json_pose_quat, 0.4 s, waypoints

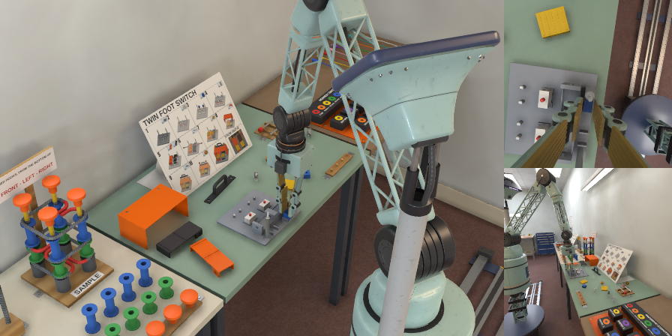R 538 -274 59, 0 -1 -100, -100 1 0, 22. Base. Camera -325 1177 1443, 46 -66 -59, -82 -57 1
{"arm": {"position": [0.538, -0.274, 0.059], "rotation": [0.004, 0.704, -0.710, 0.002], "gripper": 0.022}, "base": [0.000, 0.000, 0.000]}

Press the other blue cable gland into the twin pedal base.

{"arm": {"position": [0.546, -0.249, 0.140], "rotation": [0.014, 0.843, -0.537, 0.037], "gripper": 0.038}}
